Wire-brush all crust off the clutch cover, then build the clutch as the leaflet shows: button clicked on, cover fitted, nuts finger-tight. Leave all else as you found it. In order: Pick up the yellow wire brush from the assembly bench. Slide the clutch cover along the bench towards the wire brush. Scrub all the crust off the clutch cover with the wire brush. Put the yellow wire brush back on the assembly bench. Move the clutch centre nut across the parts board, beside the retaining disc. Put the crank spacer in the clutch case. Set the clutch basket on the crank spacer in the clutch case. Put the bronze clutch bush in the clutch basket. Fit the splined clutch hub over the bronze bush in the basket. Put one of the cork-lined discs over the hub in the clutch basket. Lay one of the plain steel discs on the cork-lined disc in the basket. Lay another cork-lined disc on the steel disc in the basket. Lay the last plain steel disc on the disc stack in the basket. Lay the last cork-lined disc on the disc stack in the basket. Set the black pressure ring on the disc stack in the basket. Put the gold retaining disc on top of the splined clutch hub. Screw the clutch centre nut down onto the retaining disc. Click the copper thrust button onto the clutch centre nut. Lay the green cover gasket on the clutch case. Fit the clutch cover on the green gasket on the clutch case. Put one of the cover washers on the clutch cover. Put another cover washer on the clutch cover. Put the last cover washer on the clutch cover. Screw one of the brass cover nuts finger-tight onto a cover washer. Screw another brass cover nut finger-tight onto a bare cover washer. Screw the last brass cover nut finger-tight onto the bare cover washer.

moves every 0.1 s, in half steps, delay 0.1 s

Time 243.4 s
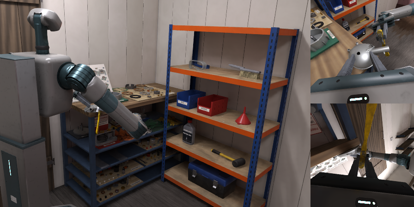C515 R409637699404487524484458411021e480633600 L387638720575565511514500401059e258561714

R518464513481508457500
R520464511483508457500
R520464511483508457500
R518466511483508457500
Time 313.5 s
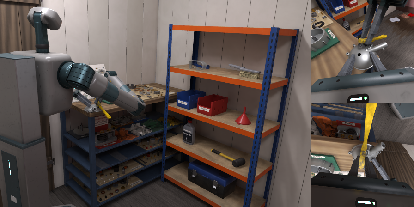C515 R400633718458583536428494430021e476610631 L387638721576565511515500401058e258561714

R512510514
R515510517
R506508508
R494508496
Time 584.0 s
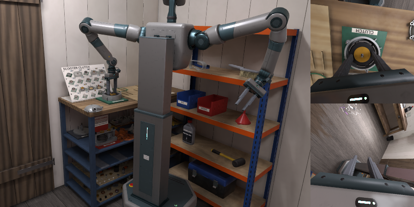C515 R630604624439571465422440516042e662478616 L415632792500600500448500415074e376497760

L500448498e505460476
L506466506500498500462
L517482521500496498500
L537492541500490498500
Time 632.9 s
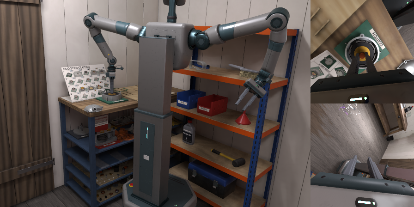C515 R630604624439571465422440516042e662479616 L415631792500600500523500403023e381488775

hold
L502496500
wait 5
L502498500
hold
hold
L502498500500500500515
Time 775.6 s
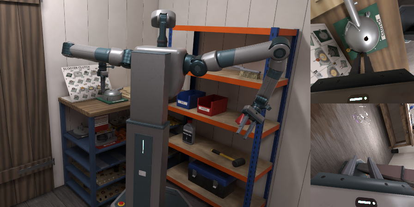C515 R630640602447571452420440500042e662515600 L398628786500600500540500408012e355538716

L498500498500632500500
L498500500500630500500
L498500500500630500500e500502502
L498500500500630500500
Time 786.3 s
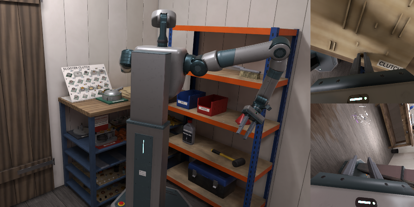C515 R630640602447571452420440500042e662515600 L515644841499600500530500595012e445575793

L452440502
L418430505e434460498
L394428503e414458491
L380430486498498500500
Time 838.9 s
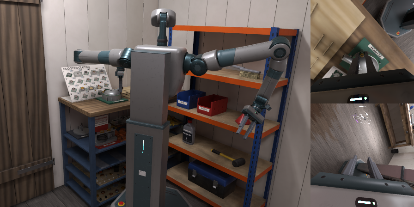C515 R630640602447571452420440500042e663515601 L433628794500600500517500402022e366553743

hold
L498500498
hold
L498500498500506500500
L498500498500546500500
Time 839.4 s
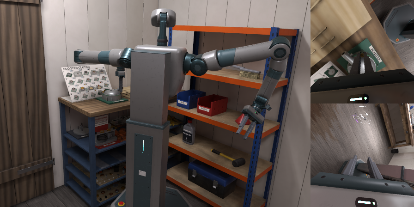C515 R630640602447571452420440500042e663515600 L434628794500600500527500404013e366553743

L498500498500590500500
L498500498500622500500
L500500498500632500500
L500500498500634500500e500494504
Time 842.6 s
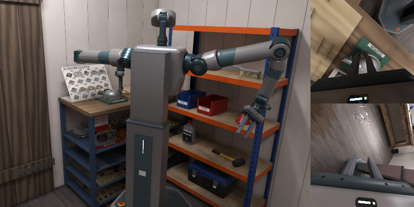C515 R630640602447571452420440500042e663515601 L433628794500600500509500400022e366553743

hold
hold
hold
L498500498500508500500
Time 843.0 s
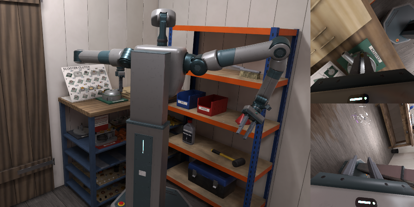C515 R630640602447571452420440500042e663515601 L434628794500600500527500404013e366553743

L498500498500546500500
L498500498500588500500
L498500498500620500500
L500500498500632500500
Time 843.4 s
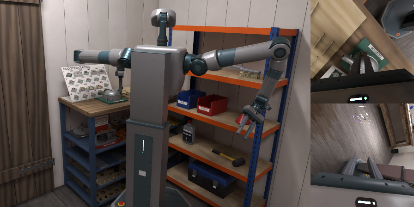C515 R630640602447571452420440500042e663515601 L433628794500600500503500400013e366553743

L500500498500634500500
L500500498500634500500
L498500498500634500500
L498500500500632500500
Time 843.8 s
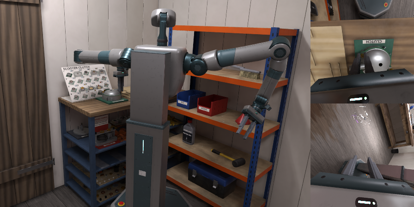C515 R630640602447571452420440500042e663515601 L434628794500600500428500431013e366553743

L498500500500634500500
L498500500500626500500
L498500498500588500500
hold
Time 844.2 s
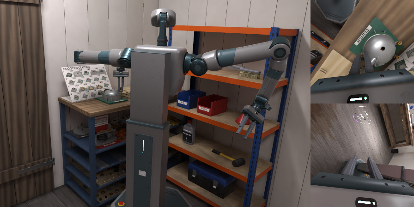C515 R630640602447571452420440500042e663515601 L433629794500600499400500506014e366553743

hold
hold
hold
L498500500502502500514
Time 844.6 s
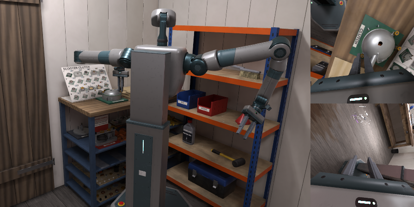C515 R630640602447571452420440500042e663515601 L433629794500600499403500523013e366553743

L498500500502502500508
hold
hold
L492494502
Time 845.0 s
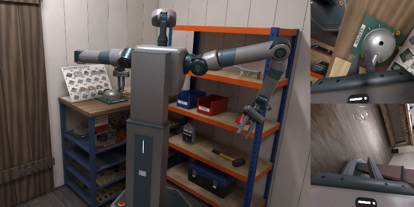C515 R630640602447570452420440500042e663515600 L434628794500600499403500524020e366553743

L492484502
L498464506
L508440512
L533436521500502500540
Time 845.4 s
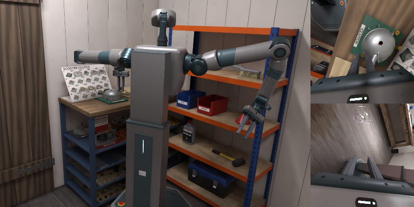C515 R630640603447570452420440500042e663515601 L434626794500600500403500524021e366553743

L561448540500500500540
L584462561500500500538
L600470571
L604474573e607554604
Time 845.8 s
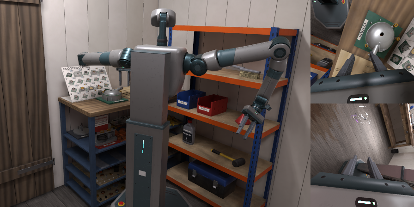C515 R630640602447571452420440500042e663515601 L443616801500600500403500524061e374560753

L602476569e603520595
L586478559e584490577
L561482542e560480554
L535488525502500500500
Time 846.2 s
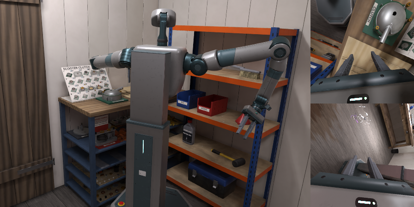C515 R630640603447570452420440500042e663515601 L461612814500600499403500524071e392566771

hold
hold
hold
hold
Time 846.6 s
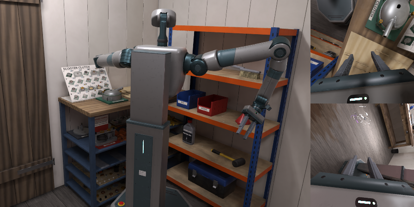C515 R630640602447571452420440500042e663515600 L466611818500600500403500524071e396564775

hold
hold
hold
hold
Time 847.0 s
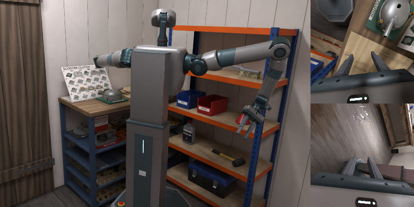C515 R630640602447571452420440500042e663515600 L466611818500600500403500524071e396564775

hold
hold
hold
hold
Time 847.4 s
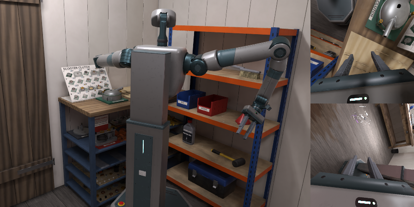C515 R630640602447571452420440500042e663515600 L466611818500600500403500524071e396564775

done
